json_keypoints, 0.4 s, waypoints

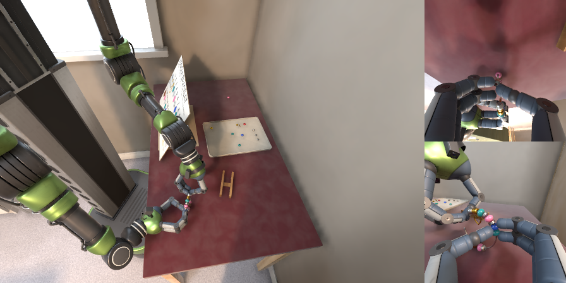R 472 -95 58, 80 60 1, 59 -79 16, 5, tips 0 -12 128, 12 10 130, -12 10 131. L 452 -30 52, -1 -36 -93, 100 -5 1, 0, tips 0 9 129, 12 -9 131, -12 -5 130. Base. Camera 625 -303 732, -20 61 -77, 94 35 2
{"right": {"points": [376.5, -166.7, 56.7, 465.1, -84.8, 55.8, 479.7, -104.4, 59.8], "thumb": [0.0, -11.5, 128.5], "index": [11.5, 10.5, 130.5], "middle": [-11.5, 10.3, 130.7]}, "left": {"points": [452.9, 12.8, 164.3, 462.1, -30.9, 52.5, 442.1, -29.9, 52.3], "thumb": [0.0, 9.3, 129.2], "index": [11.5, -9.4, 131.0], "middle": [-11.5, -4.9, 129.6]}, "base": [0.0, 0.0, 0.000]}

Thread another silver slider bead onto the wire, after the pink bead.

{"right": {"points": [376.0, -166.4, 58.1, 466.2, -86.6, 55.9, 478.0, -102.4, 59.1], "thumb": [0.0, -8.1, 126.9], "index": [11.5, 5.7, 126.9], "middle": [-11.5, 7.5, 129.1]}, "left": {"points": [458.3, 15.5, 157.7, 464.2, -32.0, 47.2, 444.2, -30.9, 47.4], "thumb": [0.0, 6.5, 127.5], "index": [11.5, -5.1, 128.6], "middle": [-11.5, -4.7, 129.6]}, "base": [-0.1, -0.2, -0.001]}
